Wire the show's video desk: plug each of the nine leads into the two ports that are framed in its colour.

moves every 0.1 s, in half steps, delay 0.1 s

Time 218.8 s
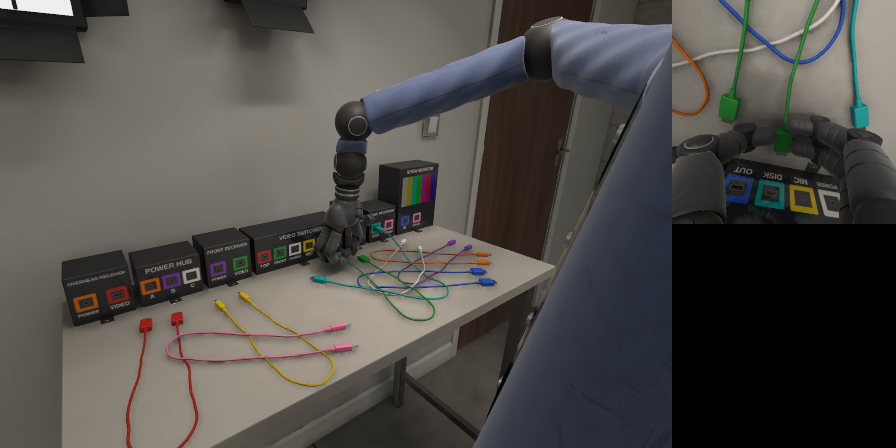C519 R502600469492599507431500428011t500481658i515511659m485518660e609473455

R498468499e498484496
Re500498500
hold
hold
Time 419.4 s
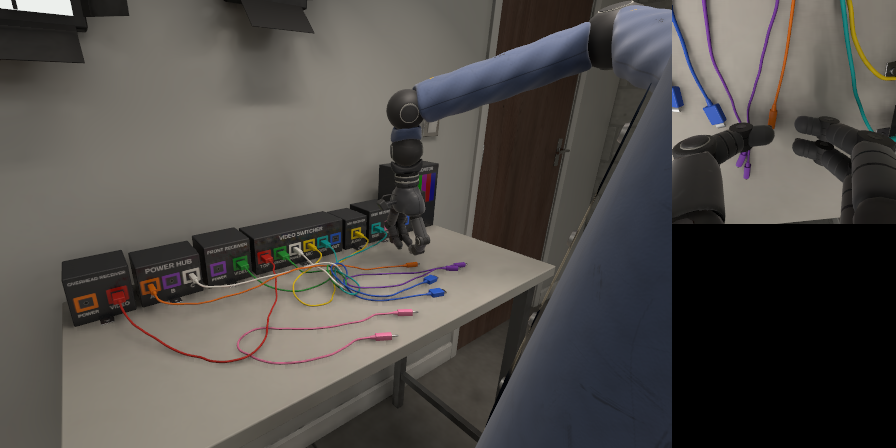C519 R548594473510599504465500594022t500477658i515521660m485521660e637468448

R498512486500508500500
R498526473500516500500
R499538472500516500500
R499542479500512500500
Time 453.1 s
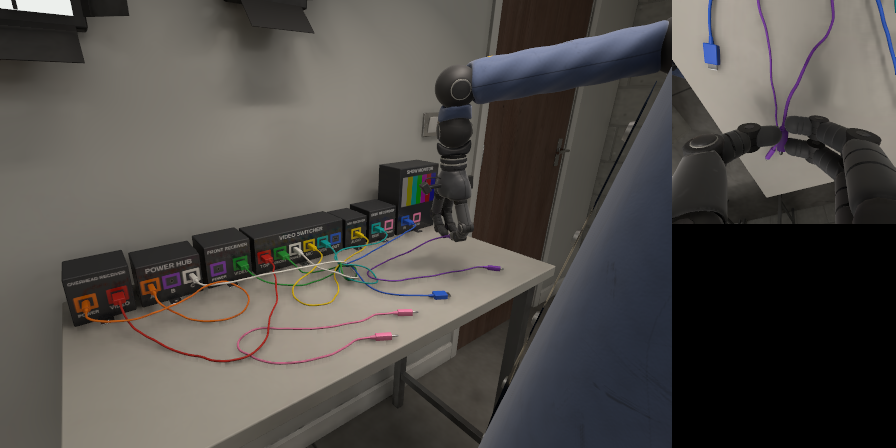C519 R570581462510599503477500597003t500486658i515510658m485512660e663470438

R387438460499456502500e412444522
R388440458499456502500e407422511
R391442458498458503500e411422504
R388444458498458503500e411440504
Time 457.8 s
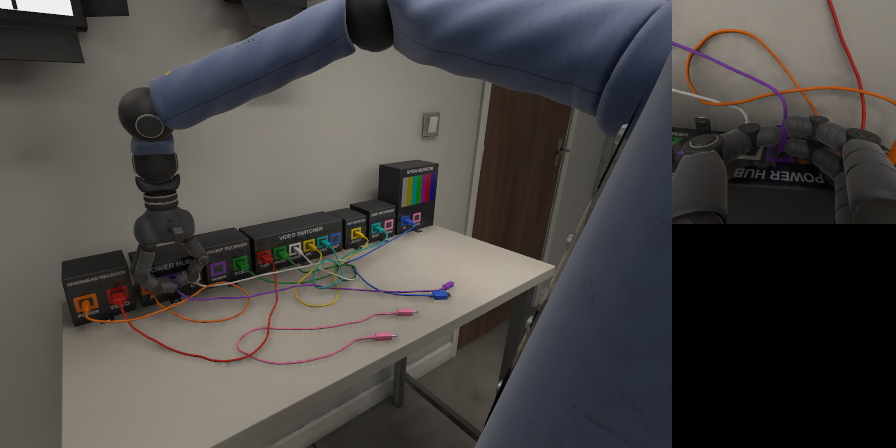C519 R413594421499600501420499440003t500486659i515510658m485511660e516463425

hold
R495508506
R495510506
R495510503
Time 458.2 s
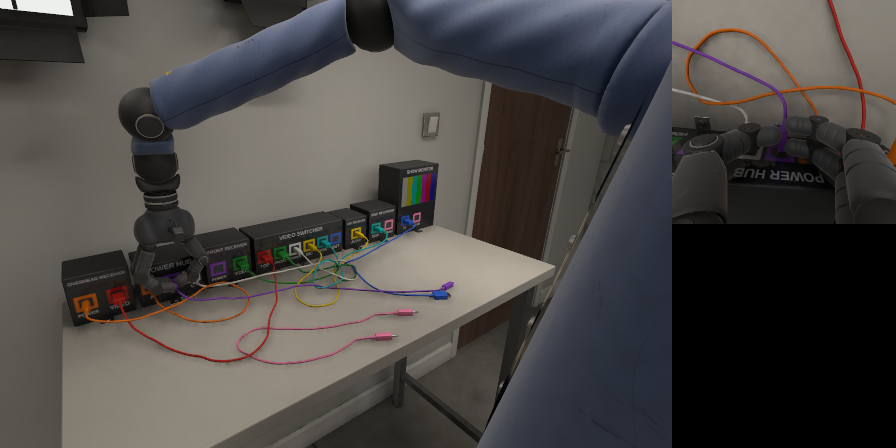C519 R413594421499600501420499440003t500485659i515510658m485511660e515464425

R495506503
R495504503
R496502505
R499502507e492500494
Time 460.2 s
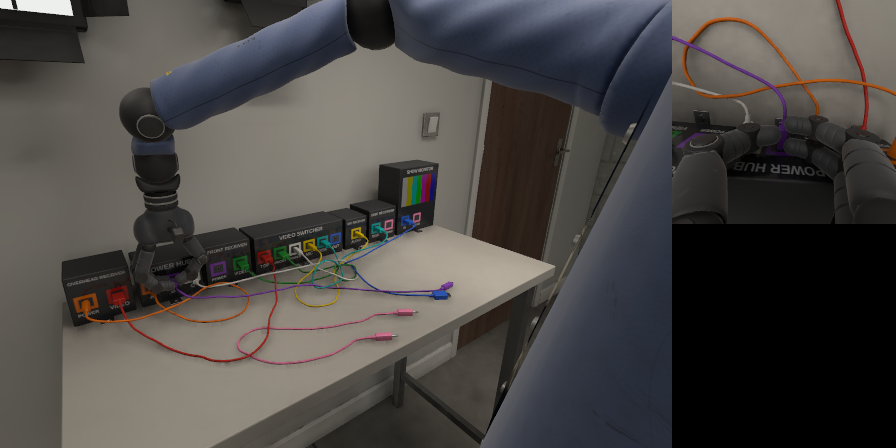C519 R412594423496600503420499440003t500485660i515510659m485511661e515463425

R489508517
R491508511
R496506505
hold
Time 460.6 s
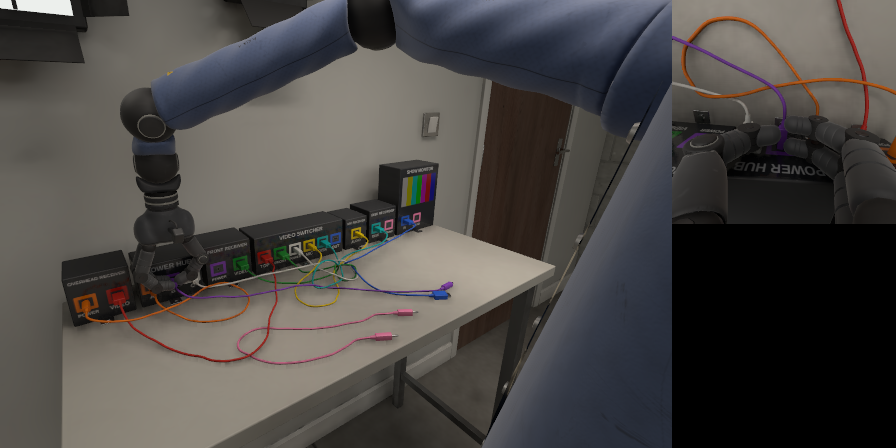C519 R412594423496600504420499440003t500485660i515510659m485511661e515463425

hold
Rt500525481i500482489
Rt500519487i500488493m500484490
Rt500506495i500500498m500497496
Rt500496499i500508501m500507499
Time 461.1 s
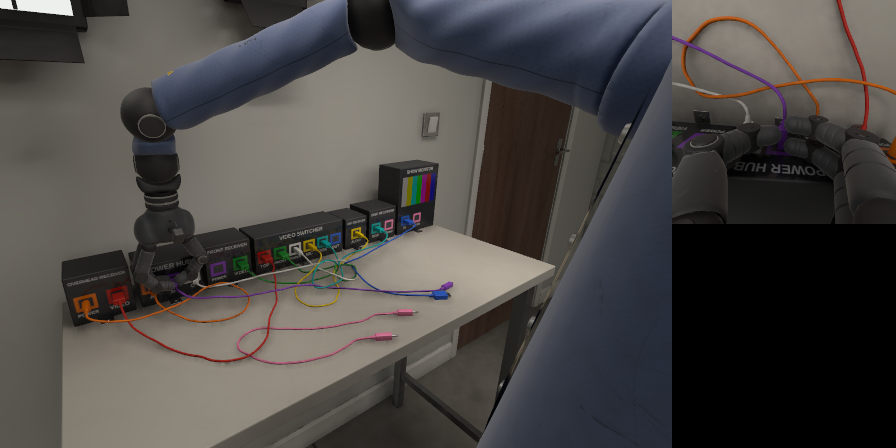C519 R412594423496600504420499440003t500485660i515510659m485511661e516463425

Rt500494499i500509501m500508499
Ri500509502m500508500
R496504502t500493501i500504501m500509501
Rt500494502i500501500m500510502
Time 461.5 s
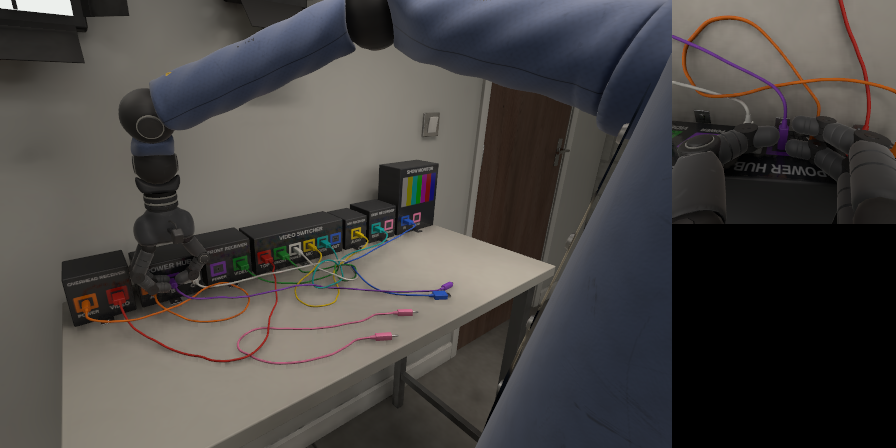C519 R412594423497600504420500440011t500483657i515519660m485513658e515463425

R496500502t500492502i500501500m500513502
R501482496t500492503i500502500m500513503
R511462486t500492502m500513503
R540450465499506502500t500499501m500508502e537460511
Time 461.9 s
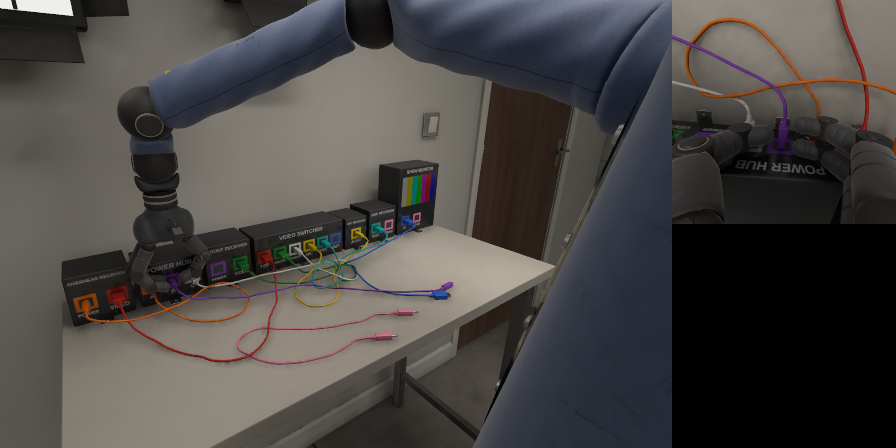C519 R412592423497600505420500440025t500475659i515521660m485524660e516462425

R575454450500512500500t500503500m500500501
R607472467500522500500m500494500
R626490495500532500500
R639500515500538500500m500495499e610500558
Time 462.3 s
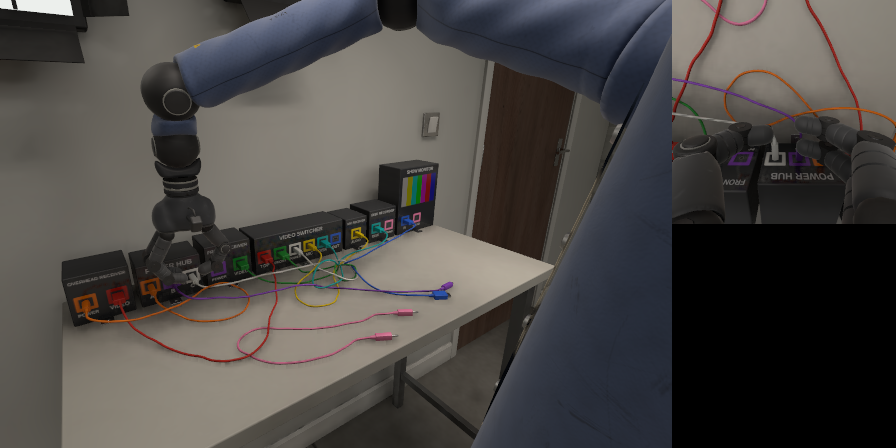C519 R429585417496600506413500450024t500476659i515521660m485525661e528454430

R638504519498540499500e610498551
R638502519498540499500e611502546
R638502519500540497500e613506543
R638504519501540498500e614508536
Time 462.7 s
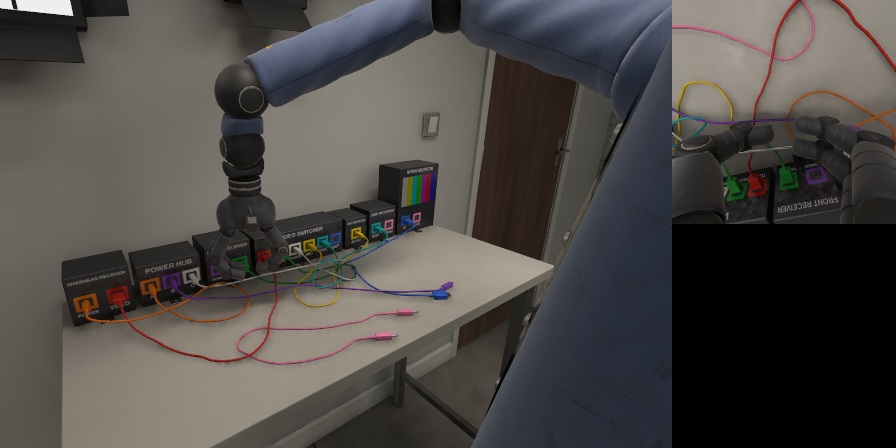C519 R458586421497600507403499476022t500477659i515521660m485522660e552453441

R638504519501540498500e615510532
R636504521501540498500e619510527
R636502521500540497500e621510521
R635504519500540497500e623512515
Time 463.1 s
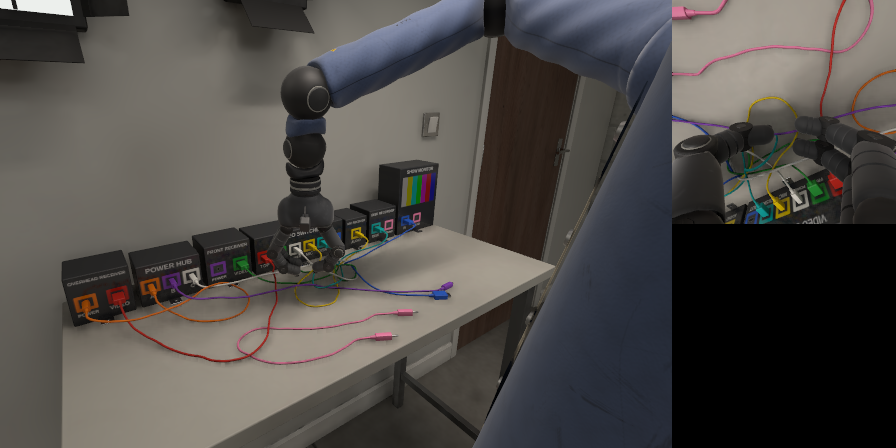C519 R487587426499600508400499505022t500477659i515521660m485522660e577454448

R635502519501540498500e625514509
R635502519501540498500e630514503
R635502519500540497500e632518497
R635502519501540496500e633524492
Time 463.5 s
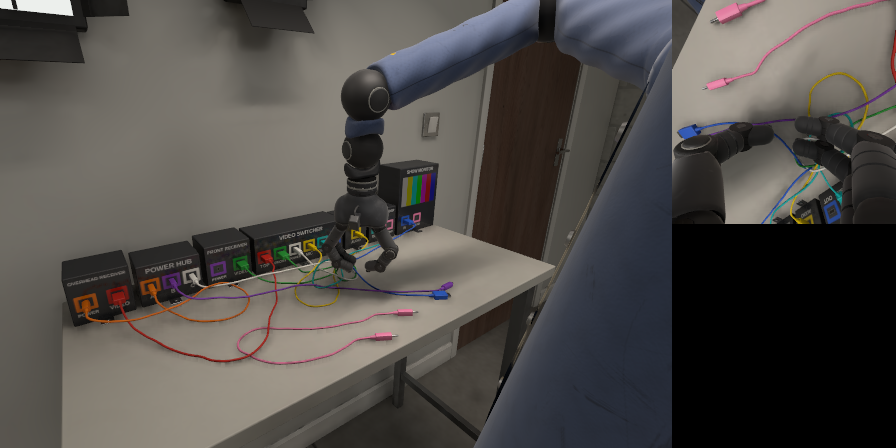C519 R515588431501600508406498534022t500477659i515521660m485522660e605456450

R635502519502540497500e634528485
R633506518502540497500e638530479
R628510519500540497500e631536473
R612516516500538497500e613540472
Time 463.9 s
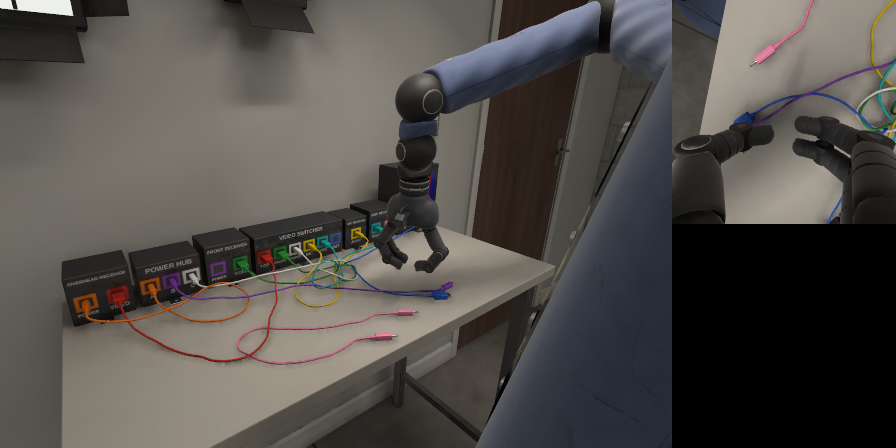C519 R544589435504600508419499559022t500477659i515521660m485522660e634461447

R593522514500534497500e591540475
R564522509501526496500
R541518506502520497500
R517510501501510498500
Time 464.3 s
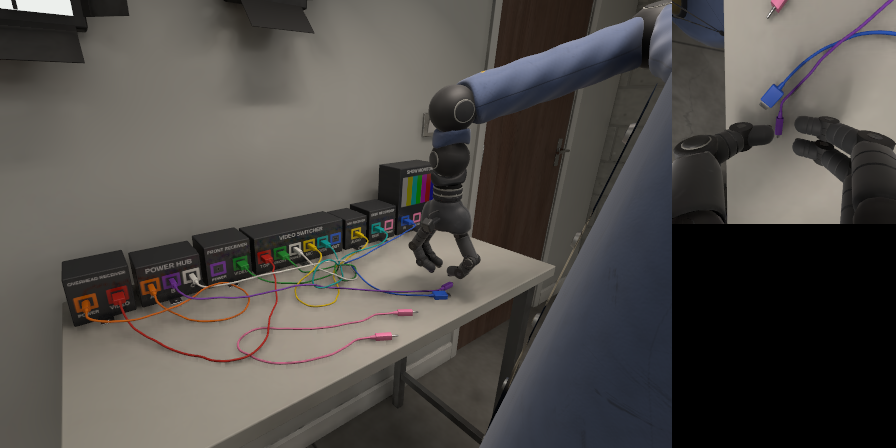C519 R562594438507600506435500576022t500477659i515521660m485522660e654468442

hold
hold
hold
hold
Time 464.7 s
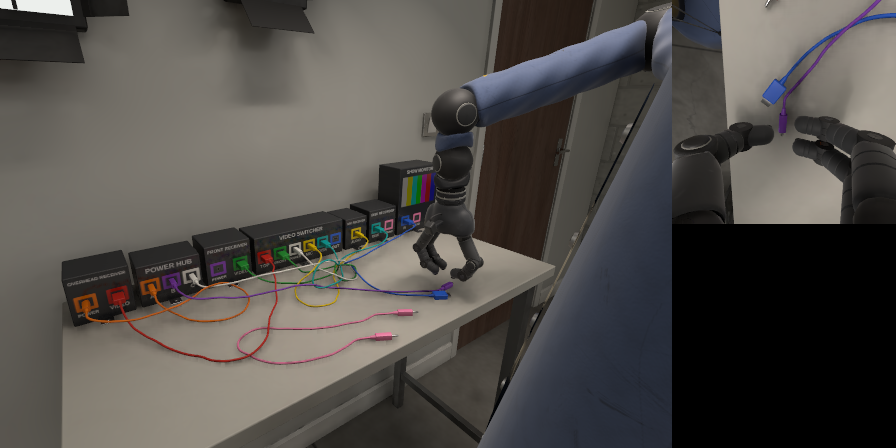C519 R563595439508599506437500578022t500477659i515521660m485522660e656470442

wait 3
R498514496
R498532493500498500500
R499540494
R501536496
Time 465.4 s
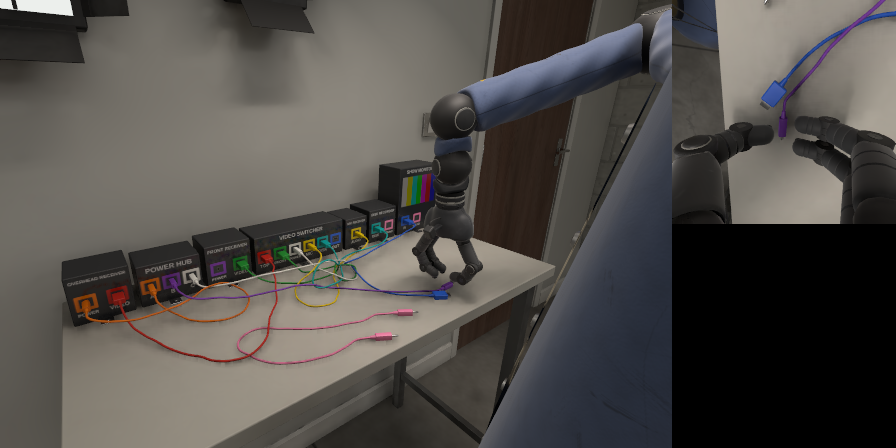C519 R563598438508599506436500577022t500477659i515521660m485522660e654471443

R501528496e496514505
R500518497
R500508497
hold
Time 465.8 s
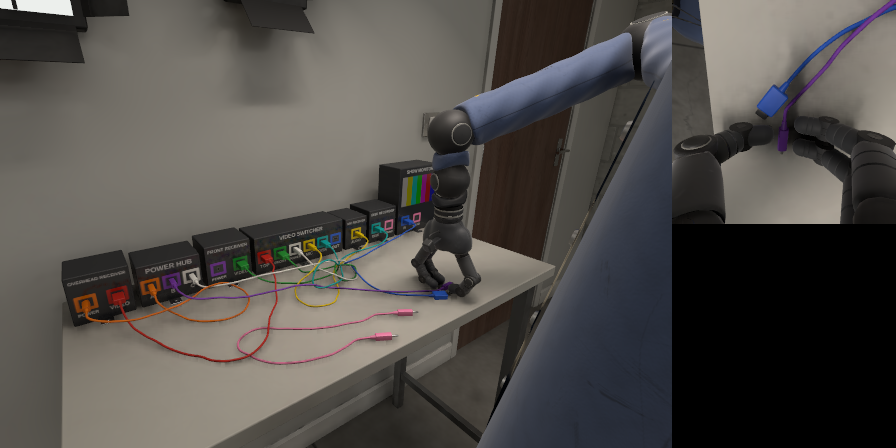C519 R563605438508599506436500577022t500477659i515521659m485522660e653474444

Rt500504500i500497501m500495500
hold
Rm500495500
Rt500503501i500497502m500495500
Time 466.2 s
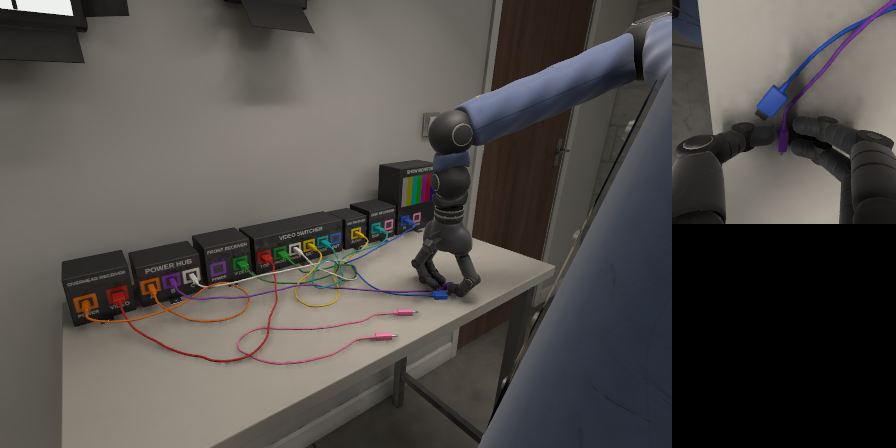C519 R563605438507600506436500577016t500480658i515518658m485518660e653474444

Ri500497502m500495500
Rt500503501i500497502m500495500
Rt500500501i500497502m500495500
Rt500498500i500497501m500500499
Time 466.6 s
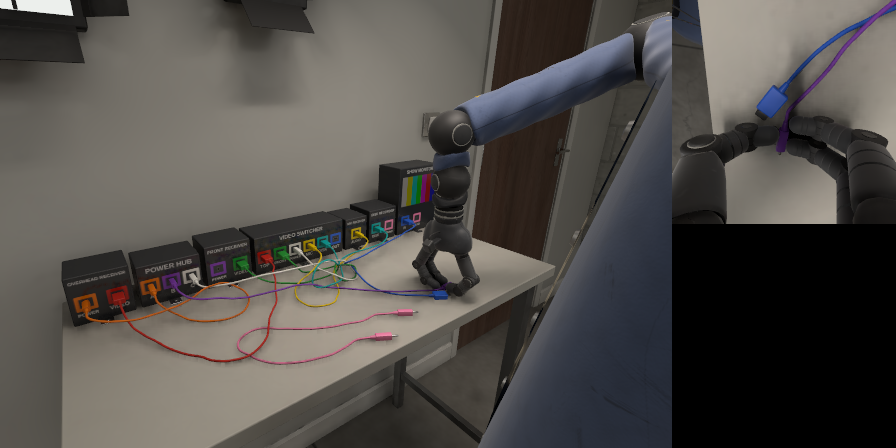C519 R563605438507600506436500577008t500483658i515515659m485513661e653474444

Ri500496501m500501499
Rt500503499i500499500m500496498
Rt500513494i500493497m500488495
Rt500520488i500487493m500482490
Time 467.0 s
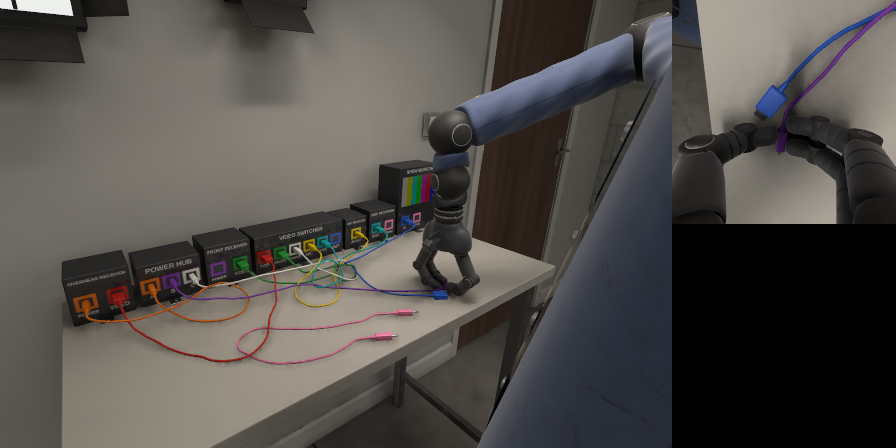C519 R563605438507600506436500577007t500482658i515511658m485512660e653474444

Rt500521486i500484491m500481488
Rt500521486i500485492m500481489
hold
R500502497501500498500i500485492
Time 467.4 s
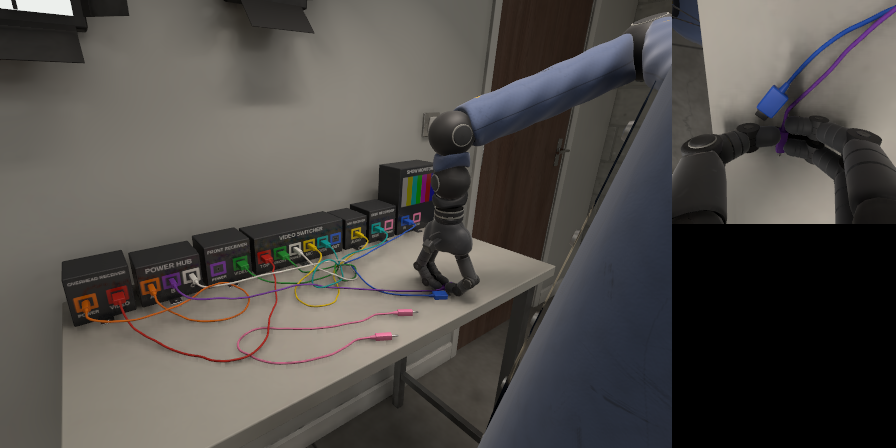C519 R563605438507600506436500577003t500485657i515510657m485511659e653474444

Rt500521486m500480489
hold
R500494497
R500484497
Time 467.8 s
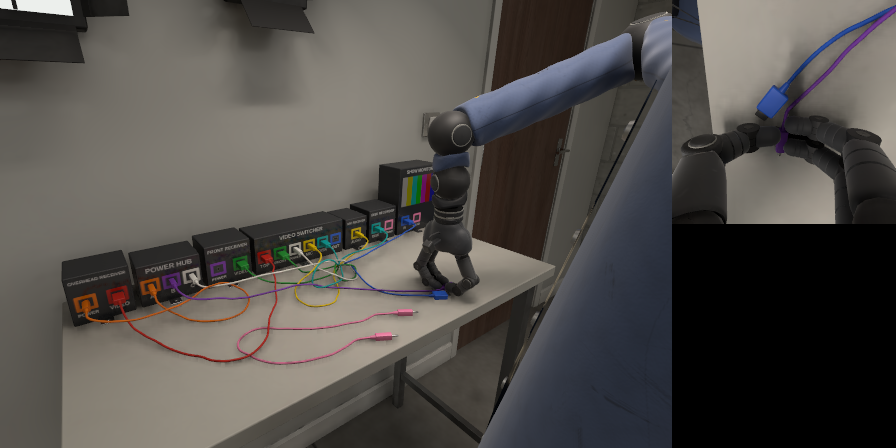C519 R563605438508599507436500577003t500485657i515510658m485511659e652474444

R501468496
R501452496
R500448497
R500454497e514482488
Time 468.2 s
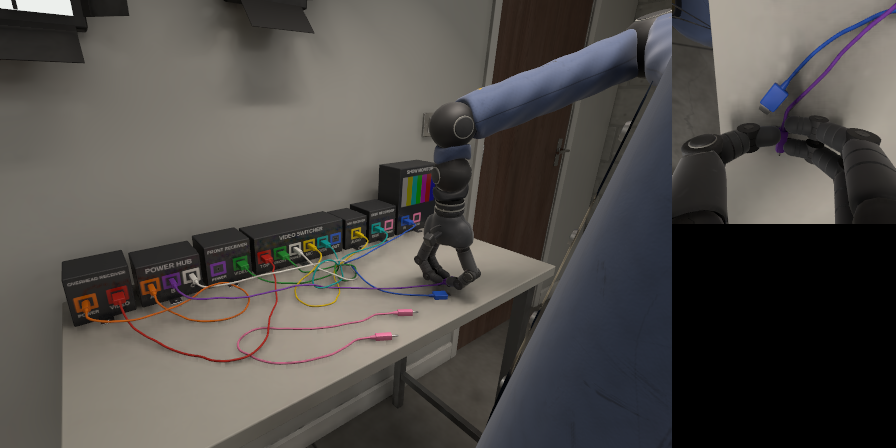C519 R563600438508599507436500577003t500485658i515510658m485510660e654472443

R500468497e509486492
hold
hold
hold
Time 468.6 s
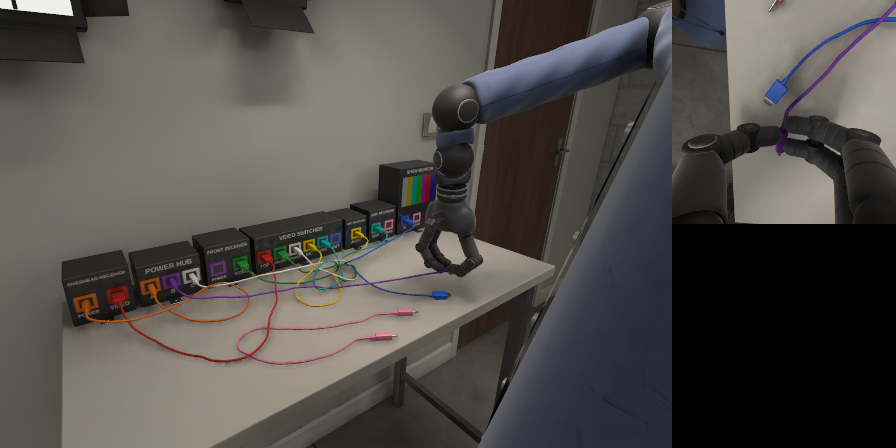C519 R563593438508599507436500577003t500485658i515510658m485510660e656469441

hold
R482482496500492500500
R462466493500482500500
R432450490500472500500
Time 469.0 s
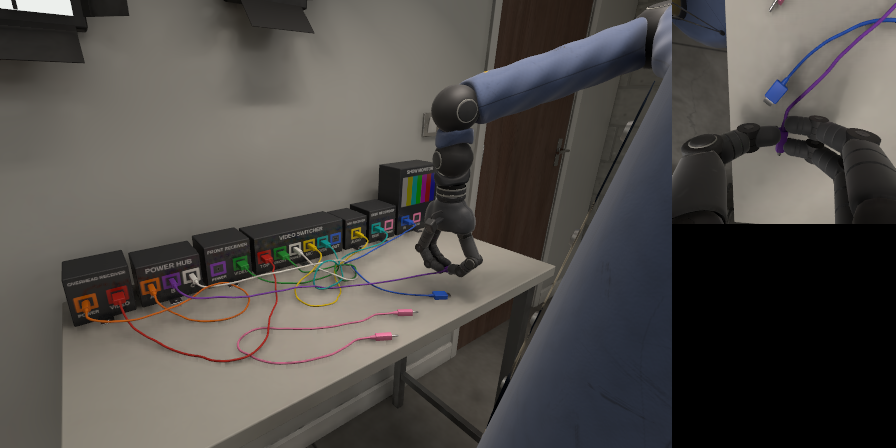C519 R562592438508599507435500576003t500485658i515510658m485510660e655468442

R410442488500464500500e420450514
R393438487498460499500e402442515
R384440486498456499500e396446513
R381444483498456499500e393452510
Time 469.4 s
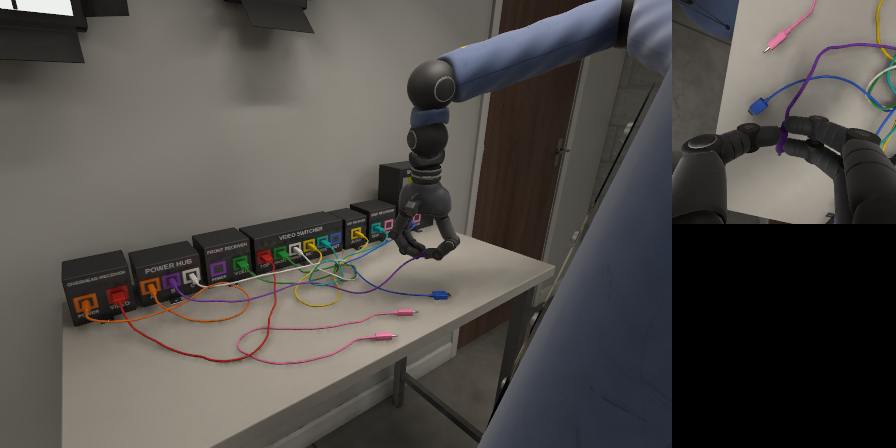C519 R545581436507599508418501558002t500485658i515510658m485510660e638457445

R380448485498456499500e394456506
R377454485498454499500e394462503
R376462484500454500500e393470500
R373474484500454500500e389478499
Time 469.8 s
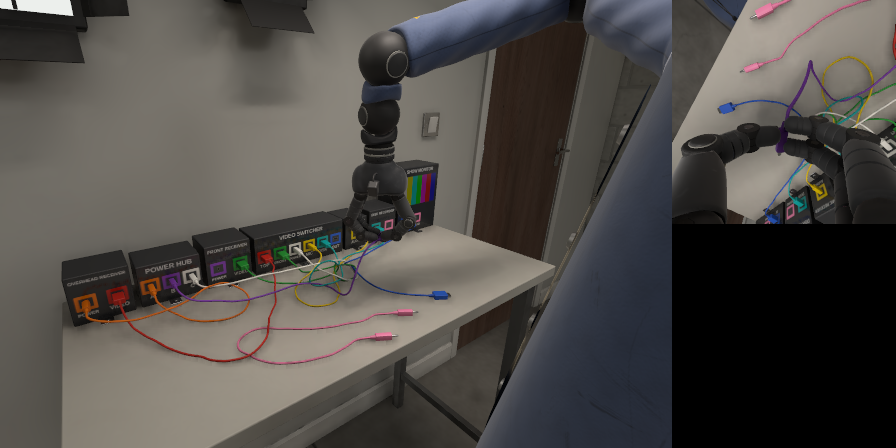C519 R519571434505599509404503528002t500485658i515510658m485510660e613446446

R371486483498454499500e387484498
R370502484498452499500e381496496
R373514484500452500500e382506494
R377528485500454500500e385516491
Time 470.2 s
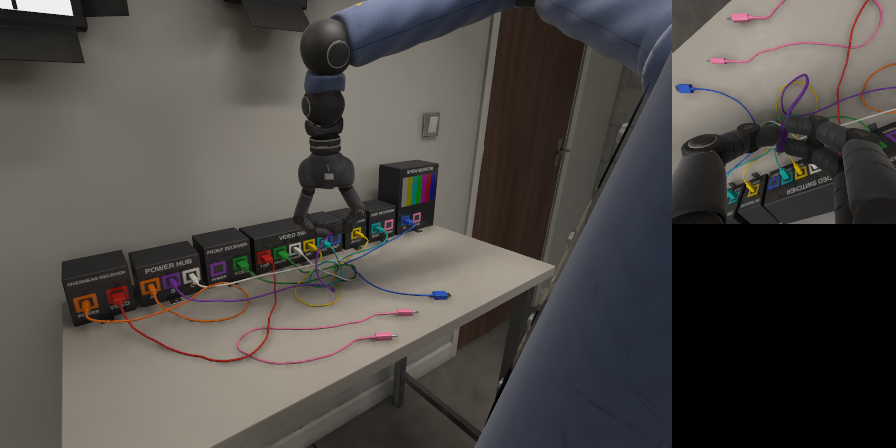C519 R492568430504600509400504494002t500485658i515510658m485510660e587442444

R379538486500456500500e386524490
R380546487500456500500t500522485i500484491m500479488e386532487
R383550487502458501500e388534484
R388554491502460501500e395538481
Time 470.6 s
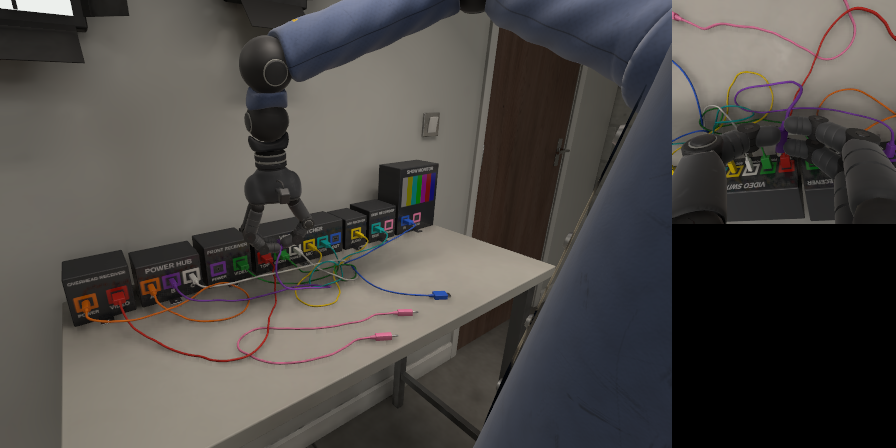C519 R466576428502600509408506462002t500485658i515509658m485510660e561445441

R397556495502464501500e404542480
R414556509502472501500
R437552519502482501500
R461542523502492501500
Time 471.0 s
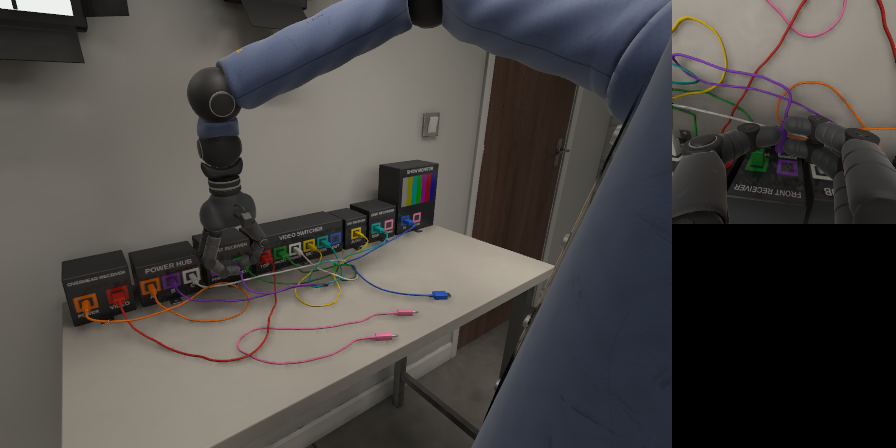C519 R444588427501600509421506439002t500485658i515509658m485510660e539453436

R480528520
R491514511
R498504503
R500498500502500501500
